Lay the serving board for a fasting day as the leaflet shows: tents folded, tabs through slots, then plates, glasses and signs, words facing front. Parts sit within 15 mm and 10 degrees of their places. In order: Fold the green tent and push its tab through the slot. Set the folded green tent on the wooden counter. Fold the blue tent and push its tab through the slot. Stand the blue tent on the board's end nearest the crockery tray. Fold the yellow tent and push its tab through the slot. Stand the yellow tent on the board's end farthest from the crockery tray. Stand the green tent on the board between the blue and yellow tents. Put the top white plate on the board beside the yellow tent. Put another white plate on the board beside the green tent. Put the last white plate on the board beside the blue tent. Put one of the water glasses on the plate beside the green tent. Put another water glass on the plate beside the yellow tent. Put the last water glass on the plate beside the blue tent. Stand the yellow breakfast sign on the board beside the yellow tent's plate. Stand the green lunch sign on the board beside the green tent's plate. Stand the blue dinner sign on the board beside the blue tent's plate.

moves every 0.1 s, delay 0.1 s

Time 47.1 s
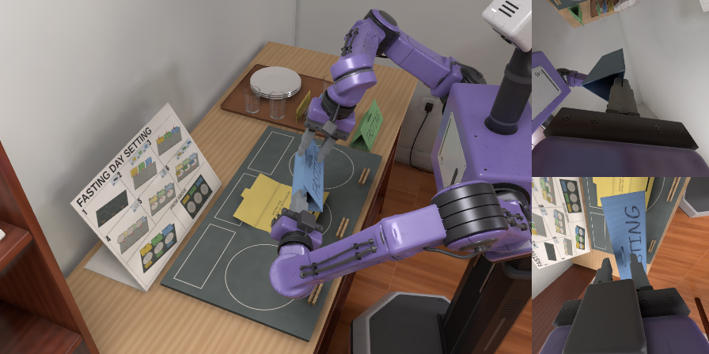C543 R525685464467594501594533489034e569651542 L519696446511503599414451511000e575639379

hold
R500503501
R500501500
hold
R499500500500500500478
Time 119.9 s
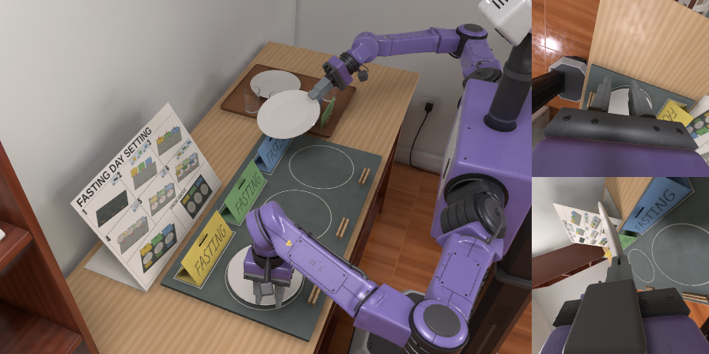C543 R535718564428553455544585528003e657693606 L502733403501599489403503525032e567685356

R501509424499486501500
R501515428499486502500e463522496
R501527434499487501500e465526494
R502537440499489501500e467528491
R502547446499490501500e470529489
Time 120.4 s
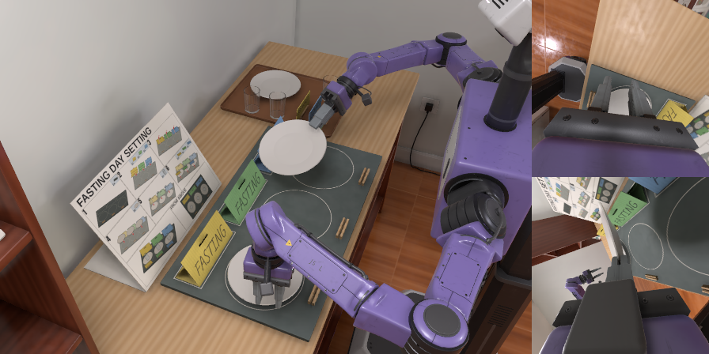C543 R534723534437552442538585536003e643701606 L502733403501599489403503525032e567685356

R502553450499491501500e473531487
R502553457499492501500
R502551464499493501500
R501546475
R501540485500497500500
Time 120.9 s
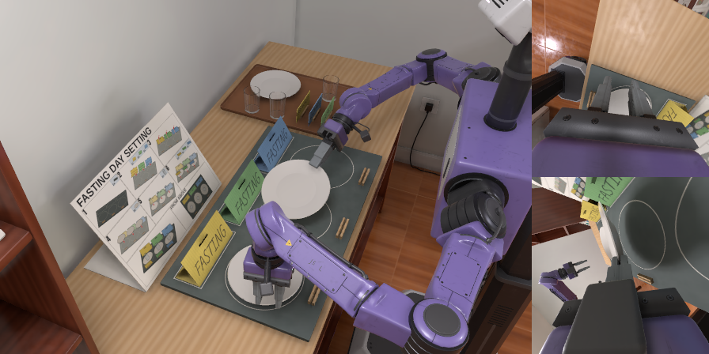C543 R534740516444552435533586539003e632712602 L502733403501599489403503525032e567684356

R501534494
R502530498500499499510
R502526501
R502524502e503510496
R502521502
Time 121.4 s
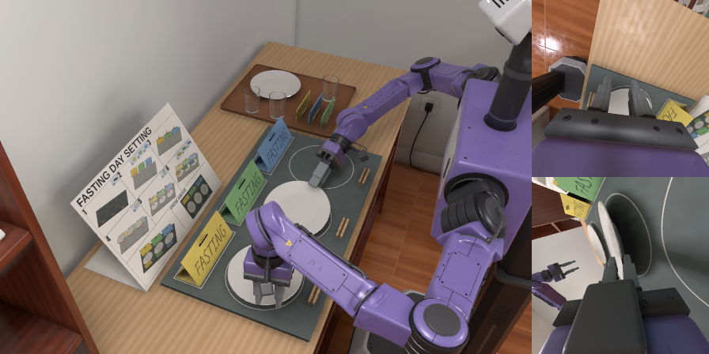C543 R535756511447552433532585541014e630717599 L502733403501599489403503525032e567684356

R502519501
R501514501
R501509501500500500504
hold
R500502501
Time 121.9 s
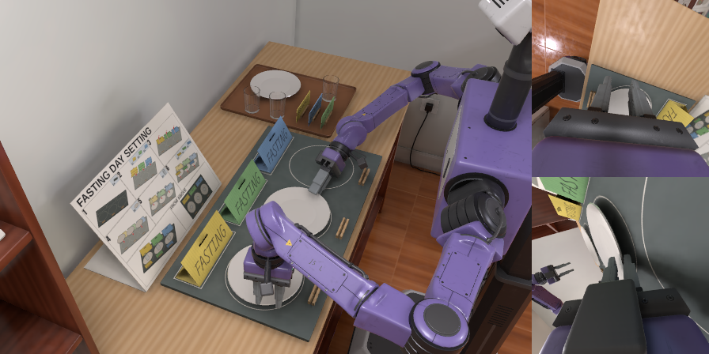C543 R535763512447552433532586540014e631720598 L502733403501599489403503525032e567684356

hold
hold
hold
R502500502
R504498505
R509492510
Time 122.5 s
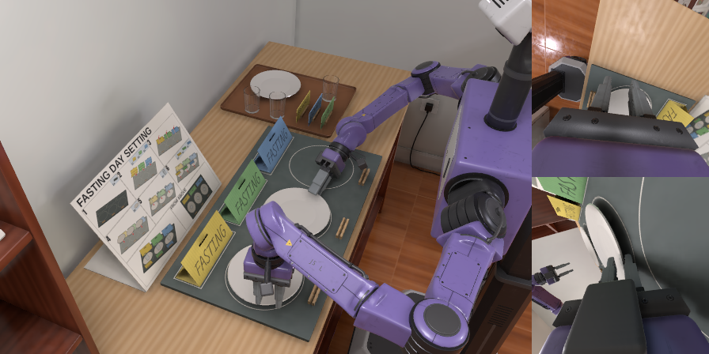C543 R535764512447552433533586540018e631720598 L502733403501599489403503525032e567684356

R512483516
R513471523500501500500
R511460530500503500500
R508451537500505499500
R504447542500507499504
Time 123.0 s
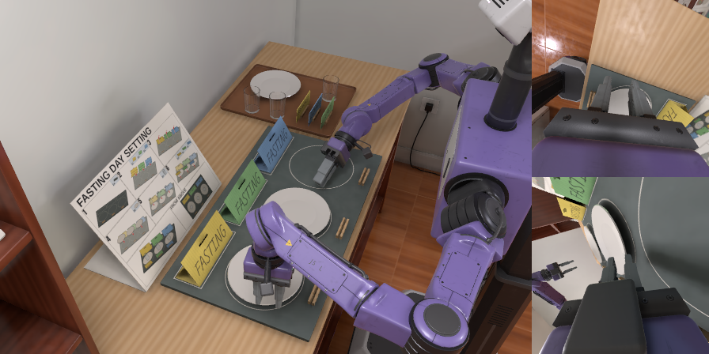C543 R539756519446552434533586540018e637714602 L502733403501599489403503525032e567684356

R501446547501508498500
R499450552501509498500
R498458557501511498500
R497467563501512498500
R497478568501513498500
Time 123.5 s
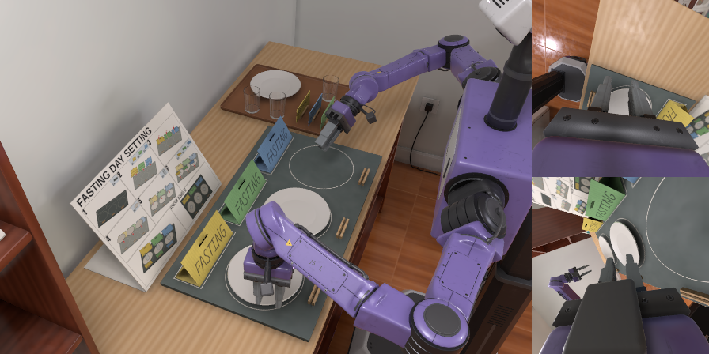C543 R540738535441554440538584537022e649700606 L502733403501599489403503525032e567684356

R497486573501514497500
R498492575501515497500
R497494577501515497500
R498496578501515497500
R498497578501515497500
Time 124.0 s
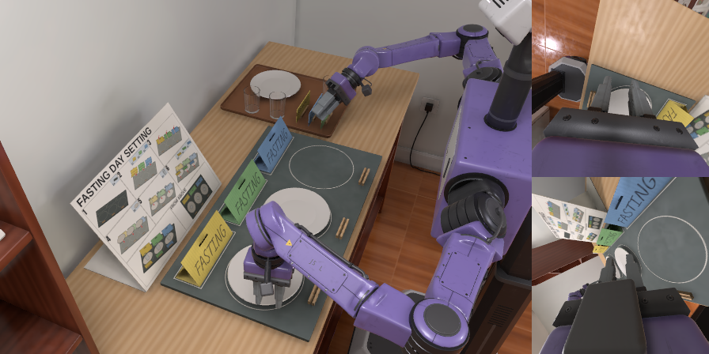C543 R540730563432557453548582530022e660692606 L502733403501599489403503525032e567684356

R498499578502515497500
R498500578502515497500
R498502578502515497500
R498504578502515497500
R498505578502516497500
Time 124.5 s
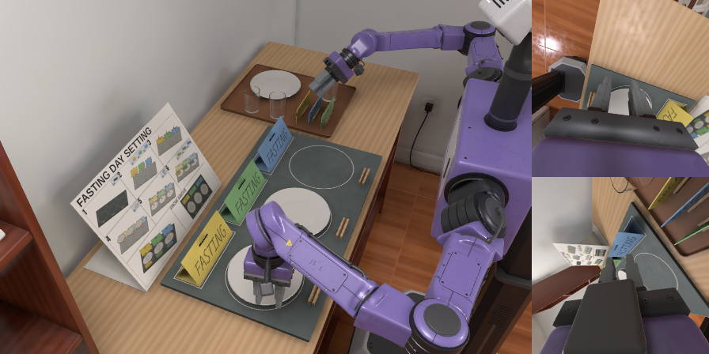C543 R539730597426561469557580520022e663690605 L502733403501599489403503525032e567684356

R498506577502516497500
R499508576502515498500e488509502 Le500500499
R499512574502515498500
R499522569501514498500
R499531564501513498500
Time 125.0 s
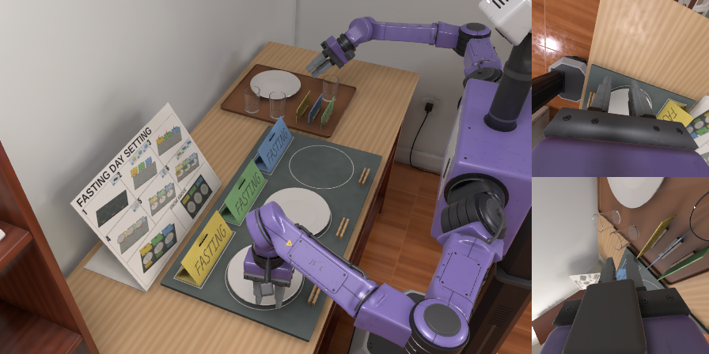C543 R539732627424564486563577509022e659692606 L502733403501599489403503525032e567684356

R499542557501512498500
R499550552502510498500
R500552545502509498500e475524498
R500549539502508498500
R500538529501507499500
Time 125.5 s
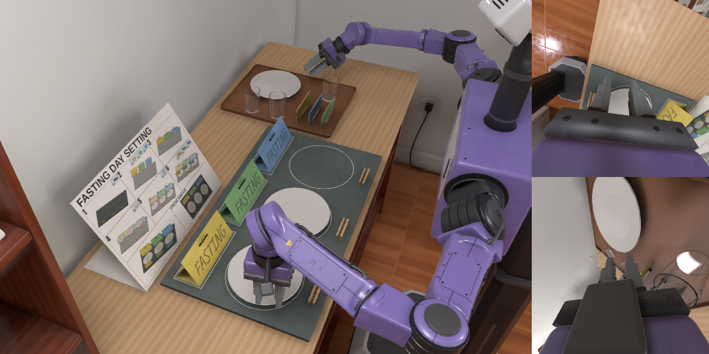C543 R539747650425566498566575500022e650699606 L502733403501599489403503525032e567684356

R500526519501505499500
R500515511
hold
hold
hold
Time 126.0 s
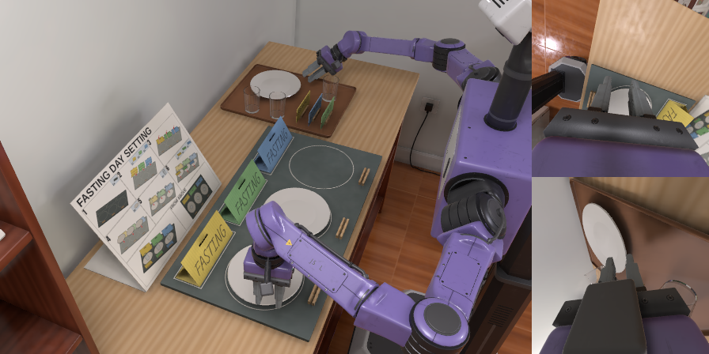C543 R540758659426567503567574497022e645704605 L502733403501599489403503525032e567684356

hold
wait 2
R498503500
R495507501
R491513501
R488517501
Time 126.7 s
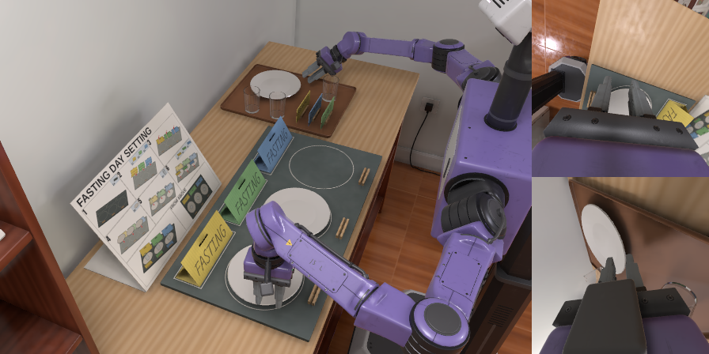C543 R539759659426567504567574497022e644705605 L502733403501599489403503525032e567684356

R486517500
R485514501
R485509501
R485506500
R488503500
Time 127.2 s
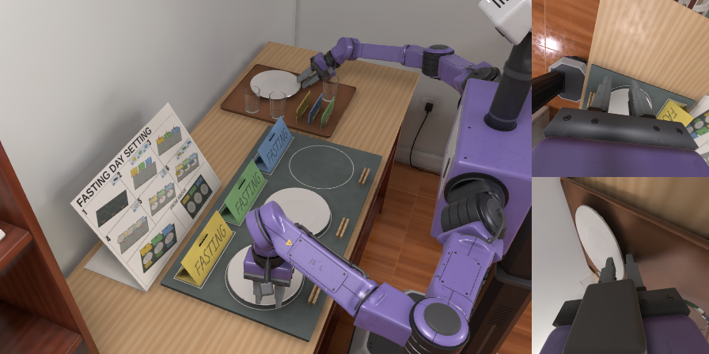C543 R534765659426567503567574497022e636709603 L502733403501599489403503525032e567684356

R491502500
R495499501
R497496500
R499492500
R500488500500500500478
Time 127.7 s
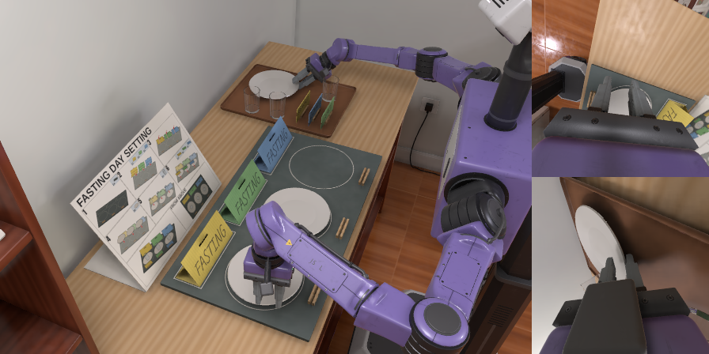C543 R530766659426567504567574497022e632710602 L502733403501599489403503525032e567684356

R501485500
R502483500500500501500
R503482500500500503500
R504479500500500505500
R505476500500500507500
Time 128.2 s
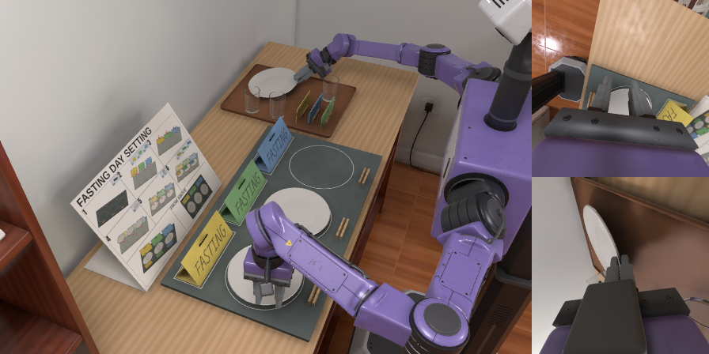C543 R530760659425566504566575497006e634707603 L502733403501599489403503525032e567684356

R506472500500500509500
R506470499500500509500
R505469499500500509500
R503471499500500508500
R503478500500500506500
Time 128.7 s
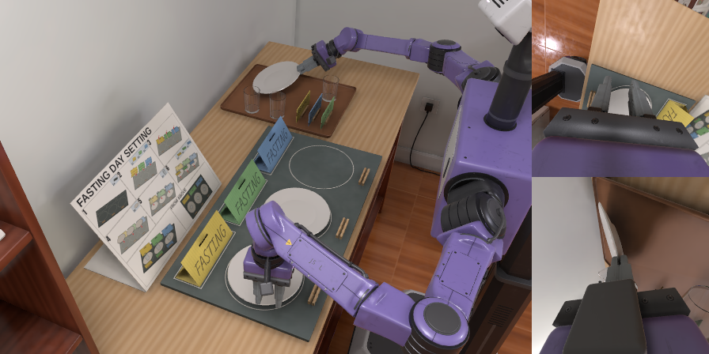C543 R532750659418558504557582497004e642705605 L502733403501599489403503525032e567684356

R501486500
hold
R500497500500500502500
hold
hold
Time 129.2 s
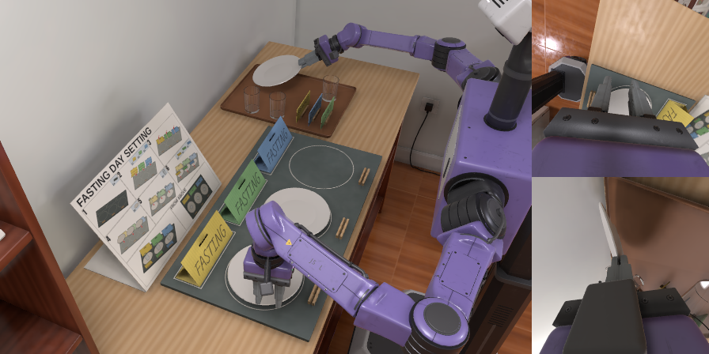C543 R533744659416554504554584497003e645703605 L502733403501599489403503525032e567684356

hold
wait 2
R501494496500499501500
R502488492
R505475484500497502500
R507464476500495502500
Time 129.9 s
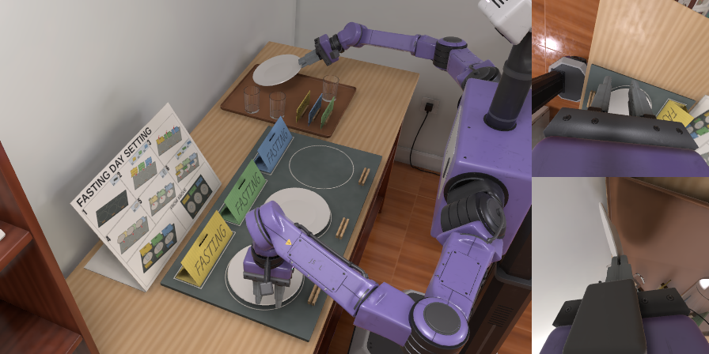C543 R533743659416553503553585497003e646703606 L502733403501599489403503525032e567684356

R510454467500493502500
R512449460500492501500
R514453451500490501500
R516461443500489501500
R518473436500487501500
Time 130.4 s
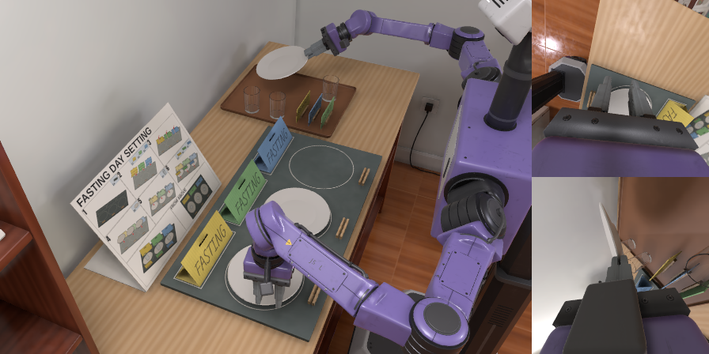C543 R537726644415553495553585503003e656695606 L502733403501599489403503525032e567684356

R520482430500486501500
R521489427499486501500
R522493424499485501500
R522495424499485501500
R523498424500485501500
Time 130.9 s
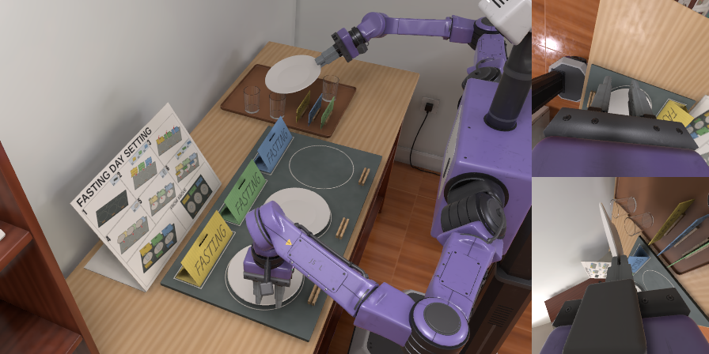C543 R544720619417552482551585512003e669686603 L502733403501599489403503525032e567684356

R523501424500485501500
R523504424499485501500
R522508426499485501500
R521513429499485501500
R519522435499487501500e504497497
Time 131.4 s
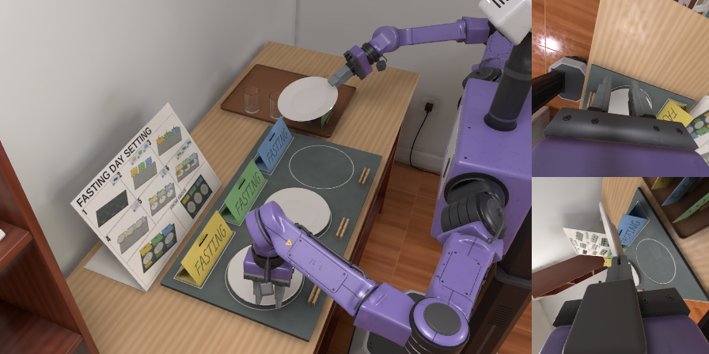C543 R553721587423552464547585523003e678681599 L502733403501599489403503525032e567684356

R518533442499488501500e501499499
R516545449499490501500e495502503
R514553456499491501500
R511554465499493501500
R510552472500494501500
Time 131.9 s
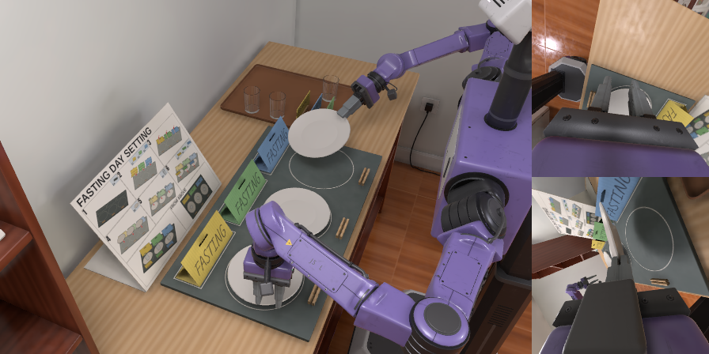C543 R559737565428551453542586529004e678681599 L502733403501599489403503525032e567684356

R507545481
R505538488
R503530495
R502524498499499500500e494514502
R501519500499500499510e497515501
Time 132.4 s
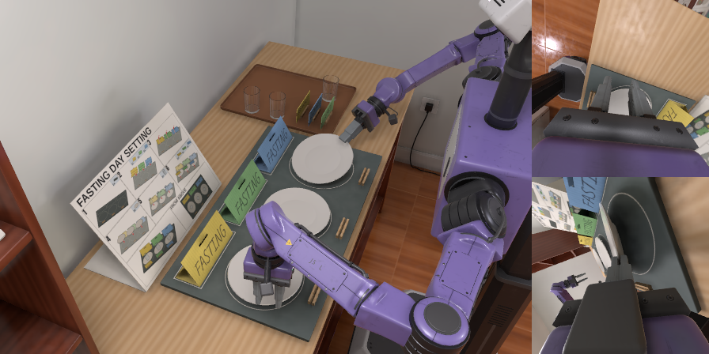C543 R561754559430552450541586531004e673687602 L502733403501599489403503525032e567683356

R501517500
R501517501500500499500
R501516502
R502515502
R502513501e506520495 Le499498499
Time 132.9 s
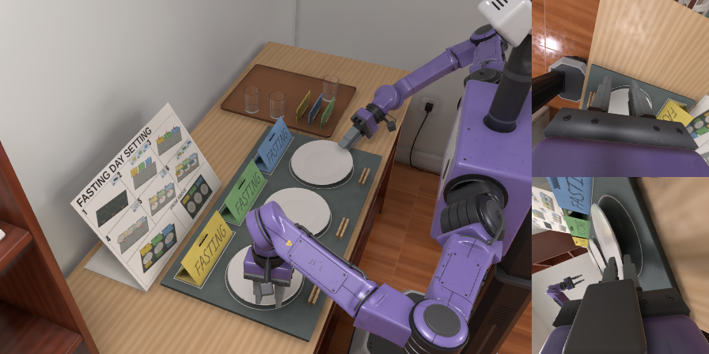C543 R561760559431552450542585531014e672691602 L502733403501599489403503525032e567685356

R502510500500499501504e507518495
R500506499e504514496
Le499497499
hold
R499504498499500500500
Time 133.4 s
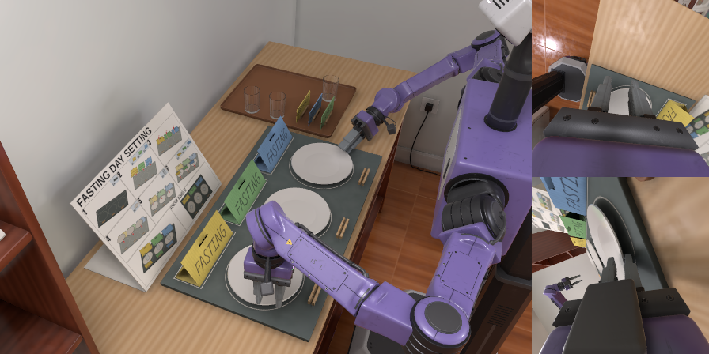C543 R562763560431552450541586531018e673696601 L502733403501599489403503525032e567683356

R500501499
hold
hold
hold
R502499502
R505497505
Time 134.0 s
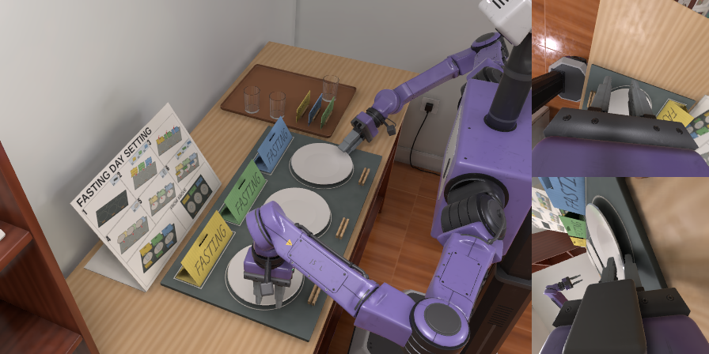C543 R562764560431551449541586530018e674698601 L502733403501599489403503525032e567684356

R510491509
R513483514502500499500
R507476521506502497500
R496473528512504494500
R478476535519506491500
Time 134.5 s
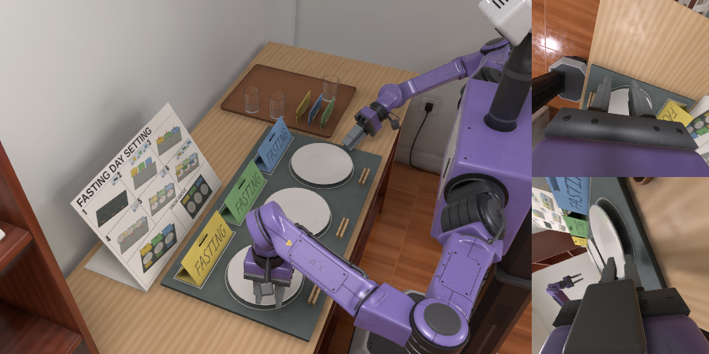C543 R565759563431553450542585532018e681700597 L502733403501599489403503525032e567684356

R461480541525509488540
R447484546530511486540
R439486550533512485540
R436486551535513485524
R436485552536513485500
